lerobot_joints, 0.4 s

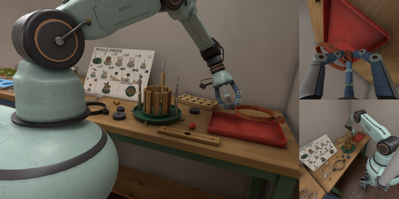R joints 23 59 65 -36 60 -5, 523 -377 83, -25 -48 -84, 96 -3 -27, 21, tips 0 -22 146, 17 9 144, -13 7 145. Torso joints 315. Base. Camera -321 -384 366, 86 39 -32, 42 -91 2
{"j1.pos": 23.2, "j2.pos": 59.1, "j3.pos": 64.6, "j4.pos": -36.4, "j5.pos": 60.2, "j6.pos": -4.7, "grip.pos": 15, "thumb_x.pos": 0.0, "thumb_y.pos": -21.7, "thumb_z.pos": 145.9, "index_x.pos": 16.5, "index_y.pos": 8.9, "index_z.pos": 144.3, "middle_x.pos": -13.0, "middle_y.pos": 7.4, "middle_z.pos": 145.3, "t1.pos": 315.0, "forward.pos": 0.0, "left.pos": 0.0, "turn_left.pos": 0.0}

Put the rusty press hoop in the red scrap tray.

{"j1.pos": 23.7, "j2.pos": 59.3, "j3.pos": 65.1, "j4.pos": -34.6, "j5.pos": 58.4, "j6.pos": -5.7, "grip.pos": 4, "thumb_x.pos": 0.0, "thumb_y.pos": 5.8, "thumb_z.pos": 129.9, "index_x.pos": -4.0, "index_y.pos": -6.0, "index_z.pos": 131.8, "middle_x.pos": 10.5, "middle_y.pos": -14.6, "middle_z.pos": 122.8, "t1.pos": 315.0, "forward.pos": 0.1, "left.pos": -0.1, "turn_left.pos": 0.0}
